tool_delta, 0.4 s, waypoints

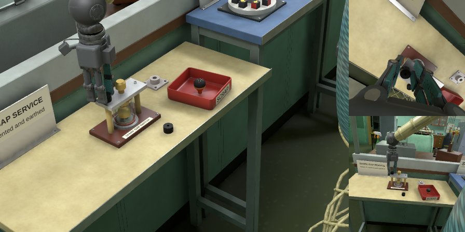R -230 781 1230, -1 100 0, 32 0 95, 30. Base. Camera 918, -3 58 82, 100 6 0

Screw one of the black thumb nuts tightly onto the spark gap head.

R494488500500501398500 B500500500
